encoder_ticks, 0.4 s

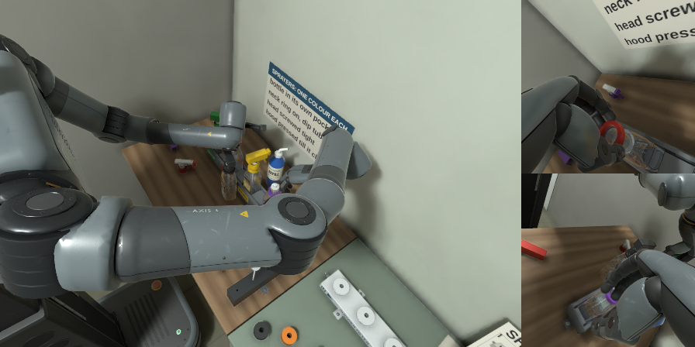R joints 72 46 -80 64 128 -77 -97, 592 -162 223, 0 0 -100, -50 87 0, 36, tips 17 21 124, 26 73 124, 6 73 124, -15 73 121. L joints 28 14 -39 86 -9 -103 93, 591 152 197, 0 2 -100, -56 -83 -2, 33, tips 17 -21 123, 26 -69 124, 6 -72 124, -14 -65 121. Torso joints 787. Base. Camera 172 -465 907, 43 48 -77, 81 -58 9
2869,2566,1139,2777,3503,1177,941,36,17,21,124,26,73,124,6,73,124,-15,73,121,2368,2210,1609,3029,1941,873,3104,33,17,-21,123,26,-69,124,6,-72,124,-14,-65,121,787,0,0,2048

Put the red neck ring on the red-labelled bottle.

2869,2566,1139,2777,3503,1177,941,36,17,21,124,26,72,124,6,72,124,-15,74,121,2366,2209,1607,3022,1939,880,3108,18,19,-35,120,25,-62,123,6,-67,123,-14,-65,121,787,0,0,2048
